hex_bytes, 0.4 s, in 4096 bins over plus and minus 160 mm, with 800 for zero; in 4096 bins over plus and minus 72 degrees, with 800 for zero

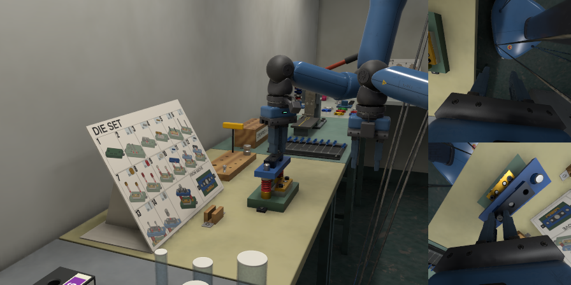R 179 312 1165, 0 100 0, -86 0 -51, 18. L 384 318 1032, 0 100 0, 92 0 -40, 44. Base. Camera 450, 0 25 97, 100 0 0

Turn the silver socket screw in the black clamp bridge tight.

8068007F67FF80024FCE880080080080080080088C800800800
